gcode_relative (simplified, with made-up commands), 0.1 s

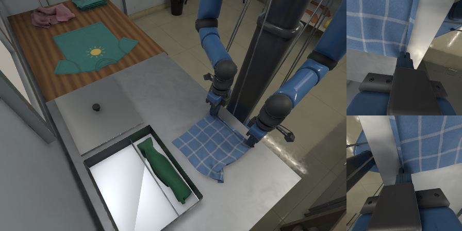R 269 8 24, 6 5 -100, 99 -10 6, 2. L 287 203 23, 6 -2 -100, -99 9 -6, 4. Base. Camera 787 235 729, -43 -39 -81, -69 72 2

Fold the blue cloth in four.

T1 G91 G1 X-0.7 Y0.2 Z0.2 A0.0 B-0.2 C0.2 S32.1
T2 G91 G1 X-0.3 Y-0.4 Z0.3 A0.2 B0.2 C0.2 S31.8
